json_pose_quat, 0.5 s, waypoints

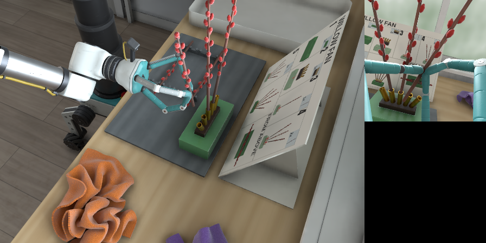R 547 -371 198, 100 -1 -3, -2 -96 -28, 2, tips 0 -11 166, 5 4 167, -4 3 167. Camera 710 -836 788, -24 53 -81, 92 38 -2
{"arm": {"position": [0.547, -0.371, 0.198], "rotation": [0.095, -0.710, 0.108, -0.690], "gripper": 0.002, "thumb": [0.000, -0.011, 0.166], "index": [0.005, 0.004, 0.167], "middle": [-0.004, 0.003, 0.167]}}

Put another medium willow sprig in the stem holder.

{"arm": {"position": [0.573, -0.377, 0.205], "rotation": [0.096, -0.693, 0.049, -0.713], "gripper": 0.000, "thumb": [0.000, -0.005, 0.163], "index": [-0.002, -0.002, 0.162], "middle": [0.004, -0.002, 0.162]}}
